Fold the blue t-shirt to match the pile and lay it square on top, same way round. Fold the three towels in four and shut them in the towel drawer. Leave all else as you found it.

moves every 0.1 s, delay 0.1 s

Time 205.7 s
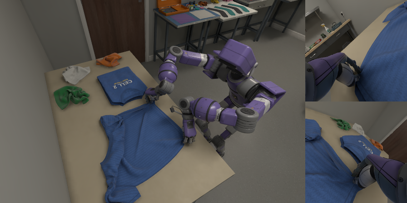C547 R498714450498600502425498566000t513542623i523555625m504557626r487550622e538658505 L549720382500600497482503598000t518453621i529445624m504446623r487446622e605656369

Lm500508497
Lr500501500
Lt504474484i497522490m501509496
Lt505473484r500501500
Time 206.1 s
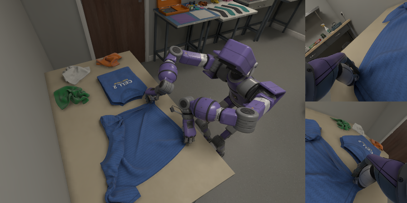C547 R498714450498600502425498566000t513542623i523555625m504557626r487550622e538658505 L549720382500600497482503598000t515452621i521442625m503445624r487447622e605656369

Lm501510496r500501500
Li500524489
hold
Lr500501500
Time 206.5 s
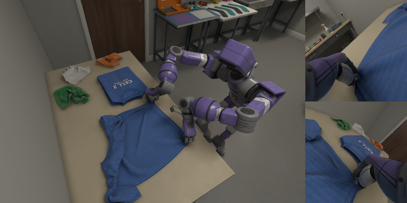C547 R498714450498600502425498566000t513542623i523555625m504557626r487550622e538658505 L549720382500600497482503598000t517451621i519439626m504446624r487449622e605656369

Li501526488
hold
L500504500
hold
